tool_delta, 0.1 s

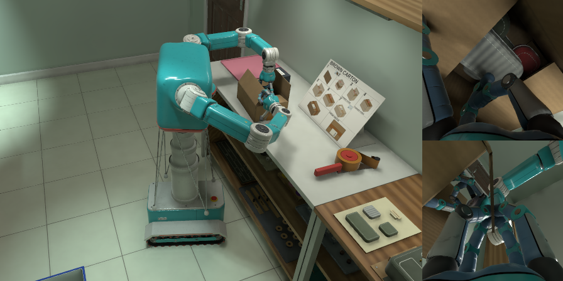R 283 952 1608, -31 -1 95, -15 -99 -6, 1, tips 0 -7 121, 7 0 122, 0 8 122, -8 0 123. L 316 1016 1745, 0 100 0, 95 0 31, 0, tips 0 -20 90, 90 0 113, 0 -6 118, -89 0 114. Base. Camera 1112, 1 61 79, 100 -2 0

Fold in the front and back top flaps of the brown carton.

R493493500501500511499t500529473i462500457m500461457r539500455 L501502493501500500500t500496495i490500506m500512493r508500505 B500500500
